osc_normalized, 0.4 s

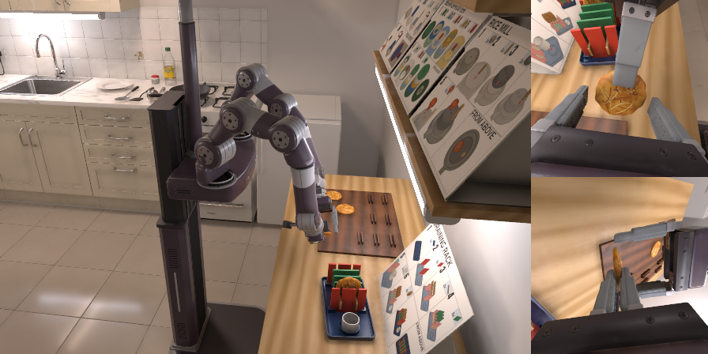R 410 -156 122, 19 70 -69, -17 71 68, 10. L 415 -119 104, 16 -71 -68, -97 2 -25, 94. Base. Camera 384 -1429 998, -11 88 -46, 99 13 0

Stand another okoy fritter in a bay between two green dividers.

[0.062, -0.240, 0.144, -0.178, 0.042, 0.001, 0.80, 0.073, 0.414, 0.012, 0.143, 0.041, 0.024, -1.00, 0.000, 0.000, 0.000]
